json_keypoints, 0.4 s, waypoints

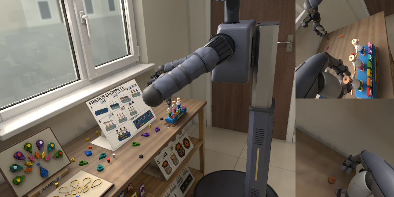R 708 -343 788, 0 0 -100, 98 -22 0, 38, tips 14 20 124, 24 73 125, 6 73 125, -10 40 66, -21 40 59. L 402 27 869, 1 -2 -100, -46 89 -2, 12, tips 15 -33 124, 24 -61 126, 6 -59 124, -10 -43 56, -22 -42 51. Base. Camera -158 1245 1443, 47 -81 -36, -88 -46 -10
{"right": {"points": [708.5, -343.0, 907.6, 680.1, -336.9, 787.6, 736.9, -349.8, 787.6], "thumb": [14.5, 20.0, 124.0], "index": [23.5, 73.2, 125.3], "middle": [6.0, 73.2, 125.1], "ring": [-10.0, 40.0, 65.9], "little": [-21.1, 39.6, 59.0]}, "left": {"points": [401.4, 29.6, 989.0, 394.8, 41.3, 868.7, 409.6, 12.7, 869.4], "thumb": [14.9, -32.9, 124.4], "index": [23.9, -60.9, 125.6], "middle": [6.1, -59.5, 124.4], "ring": [-10.4, -42.6, 56.2], "little": [-21.9, -41.9, 51.0]}, "base": [0.0, 0.0, 0.000]}

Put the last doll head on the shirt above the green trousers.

{"right": {"points": [708.6, -343.0, 907.5, 680.2, -336.8, 787.5, 736.9, -349.7, 787.6], "thumb": [14.6, 19.9, 124.0], "ring": [-10.1, 39.9, 65.5], "little": [-21.5, 39.5, 58.4]}, "left": {"points": [401.6, 29.7, 979.5, 397.6, 35.9, 859.3, 406.8, 18.2, 859.7], "thumb": [16.8, -38.9, 122.5], "index": [22.9, -55.8, 123.6], "middle": [6.1, -58.5, 123.4], "ring": [-10.8, -42.7, 55.9], "little": [-21.5, -41.5, 51.7]}}
